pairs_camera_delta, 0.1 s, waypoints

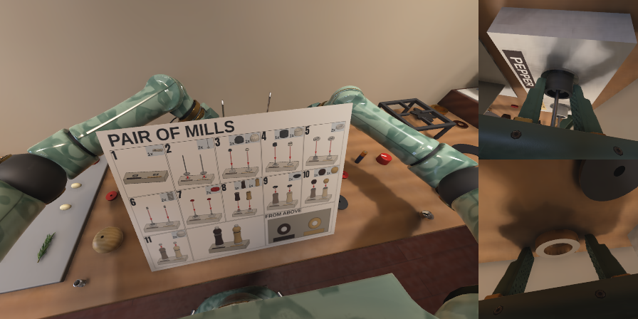R 227 -127 640, -26 8 96, -91 32 -27, 68. L -43 -56 530, 60 47 65, -8 -77 63, 32. Base. Head -9 51. Camera 432, 0 -63 -77

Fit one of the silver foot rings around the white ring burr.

R: position x=+0 y=+0 z=+0 rotation rx=+0.1 ry=+0.0 rz=+0.1 grip=-47 | L: position x=+0 y=+0 z=+0 rotation rx=+0.0 ry=-0.2 rz=-0.2 grip=-32 | base forward=+0 left=+0 turn_left=+0.0 | head pan=+0.1 tilt=+0.0
